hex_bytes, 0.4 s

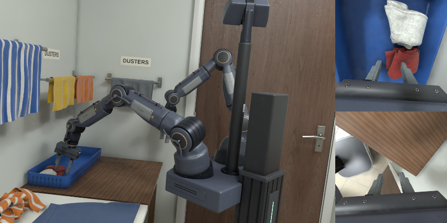R 12 359 1585, -10 99 14, -56 -17 81, 40. L -472 516 1465, -27 96 2, -96 -27 9, 48. Base. Camera 552, 1 13 99, 100 -8 0

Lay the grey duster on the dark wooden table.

8057FF7FF800800800A2D7FB7E15F55C480F806860800800800
